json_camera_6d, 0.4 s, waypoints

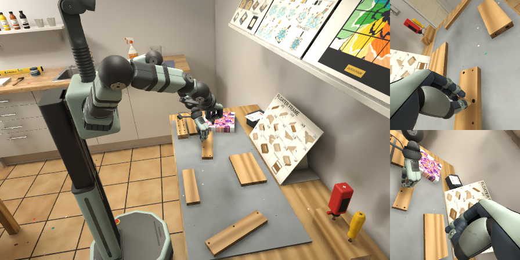R 75 -30 998, 6 85 52, 60 -45 66, 0, tips 18 37 68, 15 40 105, 5 37 63, -9 34 56. L 38 46 1320, 5 85 53, -62 -39 68, 1, tips 13 -32 104, 20 -48 106, 5 -45 105, -8 -34 54. Base. Camera 816, -7 -85 -53
{"right": {"position": [0.075, -0.030, 0.998], "rotation": [-0.799, -0.273, 0.536, 0.599, -0.452, 0.661], "gripper": 0.000, "thumb": [0.018, 0.037, 0.068], "index": [0.015, 0.040, 0.105], "middle": [0.005, 0.037, 0.063], "ring": [-0.009, 0.034, 0.056]}, "left": {"position": [0.038, 0.046, 1.320], "rotation": [-0.784, 0.361, -0.505, -0.618, -0.386, 0.685], "gripper": 0.001, "thumb": [0.013, -0.032, 0.104], "index": [0.020, -0.048, 0.106], "middle": [0.005, -0.045, 0.105], "ring": [-0.008, -0.034, 0.054]}, "base": [0.000, 0.000, 0.000]}

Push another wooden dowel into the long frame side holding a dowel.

{"right": {"position": [0.074, -0.030, 0.998], "rotation": [-0.800, -0.270, 0.536, 0.597, -0.452, 0.663], "gripper": 0.000, "thumb": [0.018, 0.037, 0.067], "index": [0.014, 0.040, 0.105], "middle": [0.005, 0.037, 0.063], "ring": [-0.009, 0.034, 0.056]}, "left": {"position": [0.040, 0.059, 1.329], "rotation": [-0.784, 0.364, -0.503, -0.618, -0.385, 0.686], "gripper": 0.000, "thumb": [0.013, -0.034, 0.104], "index": [0.020, -0.046, 0.105], "middle": [0.005, -0.044, 0.105], "ring": [-0.008, -0.034, 0.054]}, "base": [0.000, 0.001, 0.000]}
